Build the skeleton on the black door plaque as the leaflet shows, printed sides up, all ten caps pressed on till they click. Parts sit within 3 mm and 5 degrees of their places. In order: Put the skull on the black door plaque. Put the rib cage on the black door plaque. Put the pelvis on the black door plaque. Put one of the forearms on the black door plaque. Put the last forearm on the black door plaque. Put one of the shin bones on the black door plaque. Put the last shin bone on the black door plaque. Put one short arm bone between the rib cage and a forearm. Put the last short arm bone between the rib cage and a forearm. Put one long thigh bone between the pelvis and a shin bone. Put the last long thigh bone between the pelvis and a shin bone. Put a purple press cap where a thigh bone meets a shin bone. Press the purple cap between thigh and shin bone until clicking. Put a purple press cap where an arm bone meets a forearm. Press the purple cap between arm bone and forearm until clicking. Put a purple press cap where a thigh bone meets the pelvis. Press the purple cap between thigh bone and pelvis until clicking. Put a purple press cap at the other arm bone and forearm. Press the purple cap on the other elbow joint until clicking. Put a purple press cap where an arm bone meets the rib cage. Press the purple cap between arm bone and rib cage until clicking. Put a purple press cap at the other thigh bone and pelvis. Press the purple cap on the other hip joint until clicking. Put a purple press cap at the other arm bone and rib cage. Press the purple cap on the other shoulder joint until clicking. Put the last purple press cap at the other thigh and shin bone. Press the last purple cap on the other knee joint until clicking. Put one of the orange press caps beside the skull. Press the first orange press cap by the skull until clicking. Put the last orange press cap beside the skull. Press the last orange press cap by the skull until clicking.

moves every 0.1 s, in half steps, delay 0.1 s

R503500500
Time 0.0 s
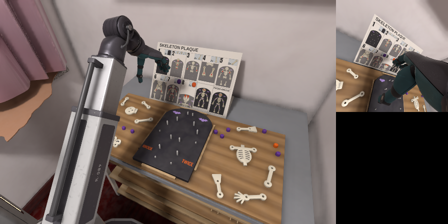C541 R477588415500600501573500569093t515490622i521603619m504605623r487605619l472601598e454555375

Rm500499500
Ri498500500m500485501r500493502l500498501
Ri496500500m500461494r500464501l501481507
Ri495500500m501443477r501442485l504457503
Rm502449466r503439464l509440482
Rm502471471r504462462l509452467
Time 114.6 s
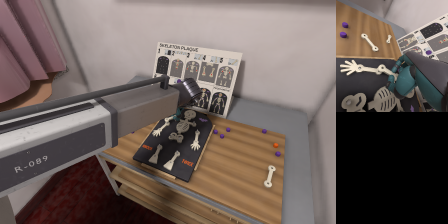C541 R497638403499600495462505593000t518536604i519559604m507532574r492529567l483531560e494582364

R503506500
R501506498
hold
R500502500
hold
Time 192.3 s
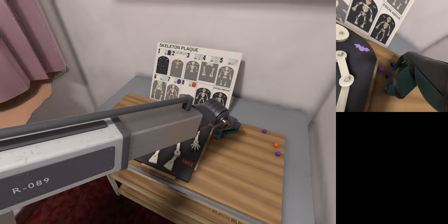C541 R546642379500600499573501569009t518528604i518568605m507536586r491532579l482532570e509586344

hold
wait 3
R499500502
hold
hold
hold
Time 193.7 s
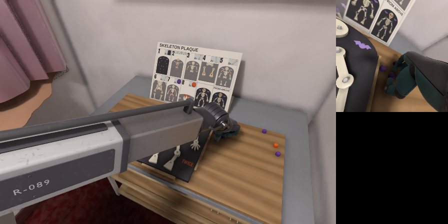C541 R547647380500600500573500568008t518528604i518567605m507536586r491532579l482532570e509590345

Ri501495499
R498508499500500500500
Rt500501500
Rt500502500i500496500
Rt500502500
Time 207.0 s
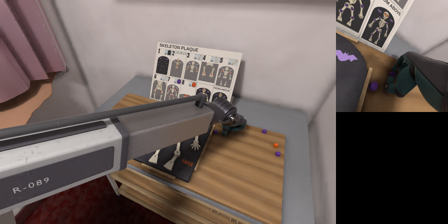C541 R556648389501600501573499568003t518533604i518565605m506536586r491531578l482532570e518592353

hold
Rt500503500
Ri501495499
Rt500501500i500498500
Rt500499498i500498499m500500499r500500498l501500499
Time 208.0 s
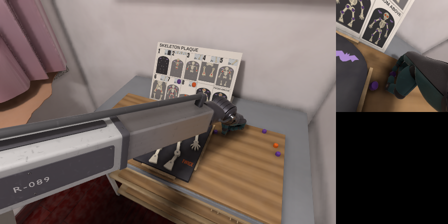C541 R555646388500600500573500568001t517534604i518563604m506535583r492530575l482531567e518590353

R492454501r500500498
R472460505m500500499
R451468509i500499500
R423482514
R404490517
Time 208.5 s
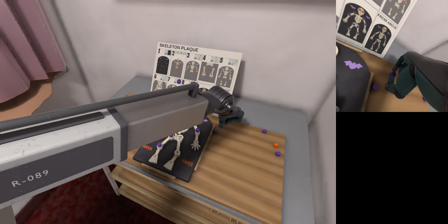C541 R549636389500600500573500568000t517534604i518563604m506534581r492530573l483531566e512581353

R394496517t500502499
R398498518
R415504515
R437510512
R463512508
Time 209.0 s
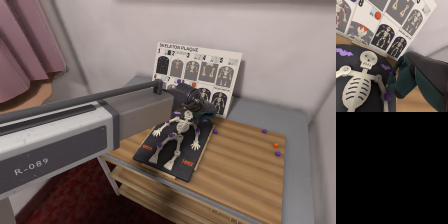C541 R524635394500600500573500568000t517534604i518563604m506534581r492530573l483531566e489580355

R482510504
hold
hold
R501500498
hold
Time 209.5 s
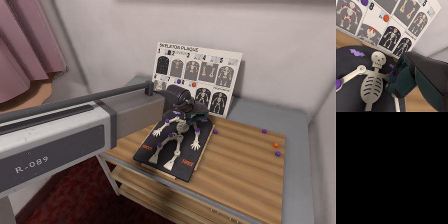C541 R518637395500600500573500568000t517534604i518563604m506534581r492530573l483531566e484581356

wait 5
R503504500
R501506498
R501508498
R501508498
R503508500
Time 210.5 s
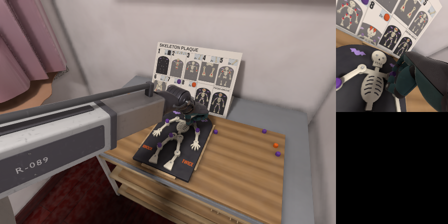C541 R518638395500600500573500568000t517534604i518563604m506534581r492530573l483531566e484582356

R503506500
R502506501
hold
R500502500
R501502498
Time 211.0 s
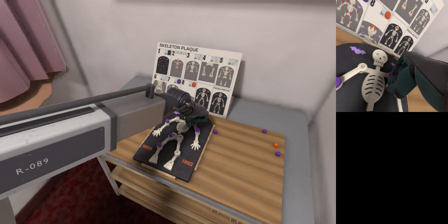C541 R518640395500600500573500568000t517534604i518563604m506534581r492530573l483531566e484583356

hold
hold
R502500501500498500500
hold
hold
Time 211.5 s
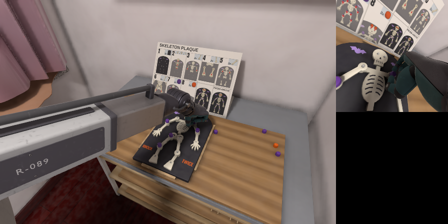C541 R518640395500600500572500569000t517534604i518563604m506534581r492530573l483531566e484583356

Rt500501500
Rt500501500r500500499
Rt500499500i500501500r500501500
Rr499500500
Rt500498500i500501500r500499500
Ri500502500r500499500
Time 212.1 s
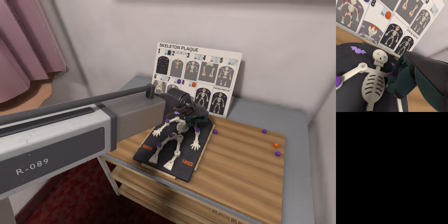C541 R518640395500600500572500569001t517534604i518564605m506534581r492531574l483531566e484583356

Rt500498500
Rt500498500m500501502r500501501l500500502
Rt500498500m500501503r500501502
R501494498t500498500m500501503r500501503l500501502
R501488498m500501503l500501502
R500482497m500501503l500501502
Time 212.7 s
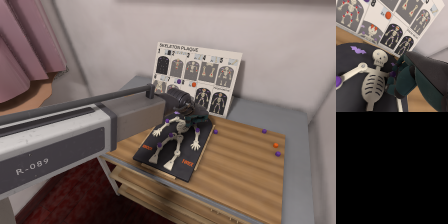C541 R518640395500600500572500569005t517530604i518566605m506535584r492531576l482531568e484583356

R496478495r499500501l500501503
R489484487
R484496481
R489506485
R497510493
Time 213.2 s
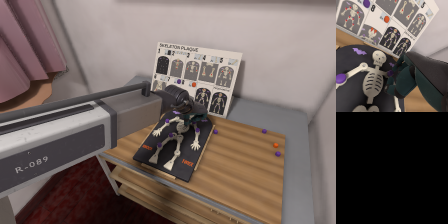C541 R516636392500600500572500569007t517530604i518566605m506536586r491531579l482532570e482580353

R503512500
R502512501
R500516500i499501502
R501518498
R503516500
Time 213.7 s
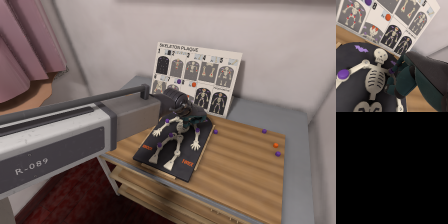C541 R516638392500600500572500569005t517530604i519563602m506536586r491531579l482532570e481582353

Ri498505505
Ri498506506
Ri498508507
Ri497509507
Ri497510507
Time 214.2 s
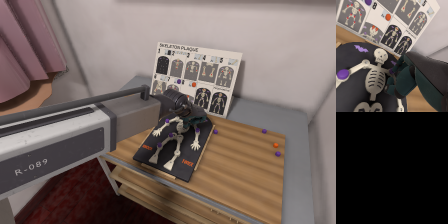C541 R516638392501600501572499569004t517530604i519562602m506536586r491531579l482532570e481582353

Ri497511508
Ri497512508
Ri497513508
R501514498i497513508
R503500500i496514508
R504488501i496515508
R513490509i497512505
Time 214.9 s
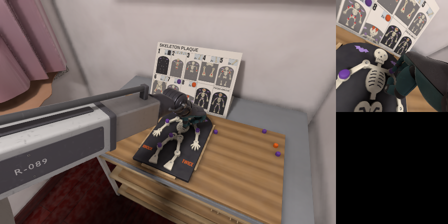C541 R515637392500600501572499569007t517530604i517566607m506536586r491531579l482532570e481581352

R519500518
R516512516i501493496
R510522510i502490495
R505520503
R502514501
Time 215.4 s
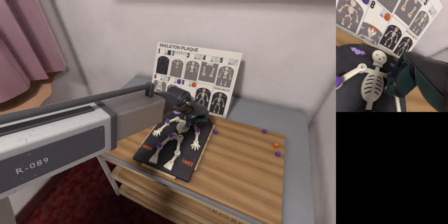C541 R519639395500600500572500569008t517529604i517568606m506536586r491531579l482532570e484583356

hold
Ri500499499
Rt500499500i500498499
Rt500502500i501495499
Rt500504500
Ri500495499
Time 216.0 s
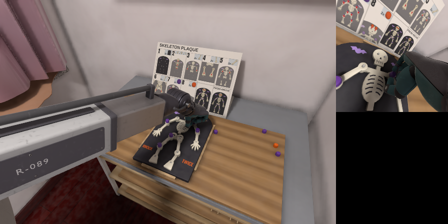C541 R518640395500600500572500569004t517531604i518563605m506536586r491531579l482532570e484584356

Rt500503500i500501500
Rt500502500i500501500
Rt500502500
Rt500503500
Rt500500499i500498499r500500499
Rt501501498i501496498m500498496r501499496l501499497
Rl501499496
R503498500m500498496r500499496
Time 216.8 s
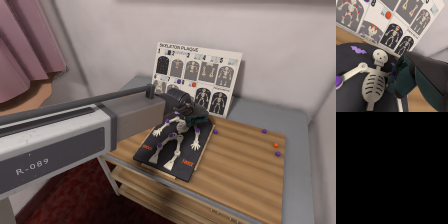C541 R518640395500600500572500569000t518534603i519563604m507535584r492531576l482532568e484584356

R503496500t500502500i500497499m500498496r500499496l501499496
R500494500m500499496r500499496
R500494500m500499496r500499496l501500497
Rt500503499m500500497r500499496
Ri500497499m500500497
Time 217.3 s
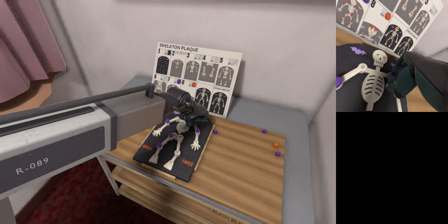C541 R518639395500600500572500569000t518535604i518562604m507533579r492529572l483531563e484583356

Rr500500497l501500499
Rt500503498
R503498500t500502499
R507488497t500501500i500499500r499500500l500500501
R513476492500502500500t500499500i500501500m500500501r500500501
R532478483
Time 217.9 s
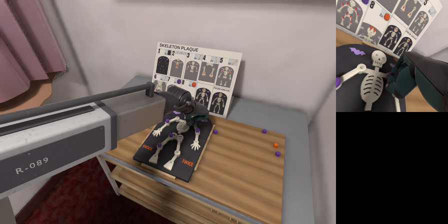C541 R519637395500600500573500569000t518535604i519560604m507533576r492529570l483531562e484582356

R551488473500504500500t500496500i499505501m500501503r500501503l500500502
R579496458502506501500t500494502i499506501m500502505l499501504
R597498447500506500500t500494501m500502505r500501503l500501505
R612498440500508500500t500497499r500501503l500502504
R616500438500508500500t500499499m500501503r500501503l500501502
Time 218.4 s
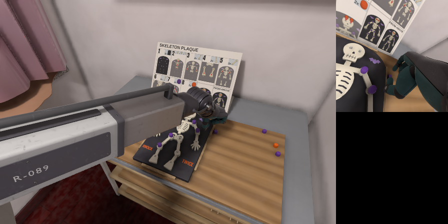C541 R540635383500600500576500565008t518528605i518567605m507535582r492530575l482532567e503579347

R617502436500508500500m500501503r499501503l500501502
R615502435498508499500l500500502
R618500435498510499500m499501502l500500503
R617502436501510498500m499500502l500500502
R613516438501508498500
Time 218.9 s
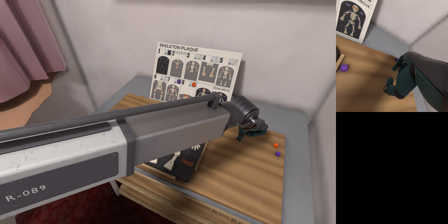C541 R568635368499600500580501559009t518528604i518568605m506536585r491531578l482532569e524580338

R605530443498508499500
R588534453498506499500
R564528465500504497500
R537518480
R518510488500502500500
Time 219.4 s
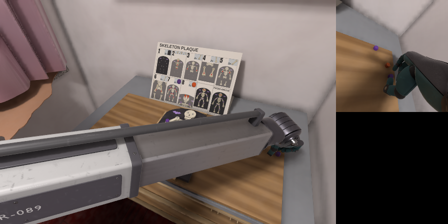C541 R591641355500600500583500555009t518528604i518568605m506536586r491532578l482532570e546586328

R507504497500502500500
hold
hold
hold
hold
R503508502
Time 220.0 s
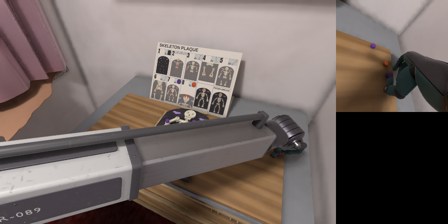C541 R592642354500600501584500555009t518528604i518568605m506536586r491532578l482532570e548587327

R506514505498500499500
R506516505
R503516502
R500518500
R500518500t500502500i500498500
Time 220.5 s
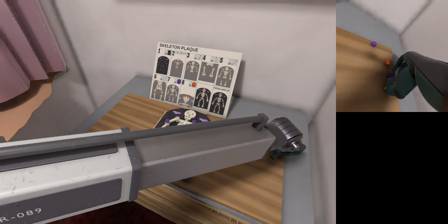C541 R593646355500600500584500555009t518528604i518568605m506536586r491532578l482532570e549590328

R500516500t500505500i501495499
R500512500
R498510499i501496500
R498510499i500496500
Rt500501500i500496500
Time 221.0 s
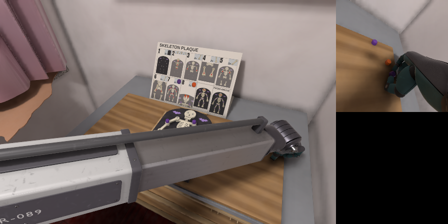C541 R594648355501600500584499554003t518533604i518566604m506536586r491532578l482532570e549592328

Rt500502500i500496500
Rt500502500
Rt500503500
hold
Rt500498499i500500501
Rt500498499i500499500m500500498r500499498l501500499
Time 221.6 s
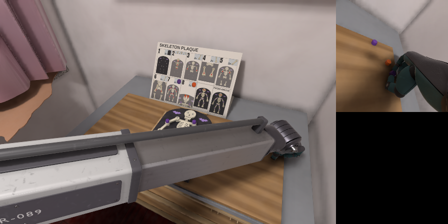C541 R594648355501600500584499554000t518536604i518565604m506536586r491532578l482532570e549592328

R497504498t500499499m501499497r500499496l501500498
R498496499i500498500m501499496
R498484499r500499496l501500498
R500470500m500499498
R496458502t500501500
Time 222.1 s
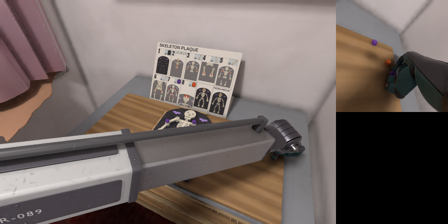C541 R593646355500600500584500555000t518534603i518564604m507535582r491530575l482532566e549589327

R489454505
R468460507i500499500
R446468510
R420478516l501500500
R397488520
